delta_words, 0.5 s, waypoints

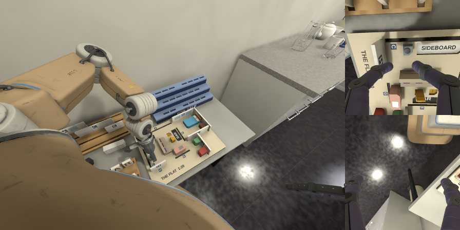R 391 383 12, 0 100 0, -88 0 48, 126, tips 0 -74 146, 0 74 147. L -102 562 208, 3 100 -4, -49 5 87, 31, tips 0 24 146, 0 -23 146. Base. Head 29 52. Camera 662, 0 79 62, 100 0 0

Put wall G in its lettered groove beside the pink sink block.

R left 2 up 1 tipaway 0t500500500i500500500 L left 143 down 1 away 91 tipaway 1 tipleft 1t500500500i500500500 B500500500 E499500
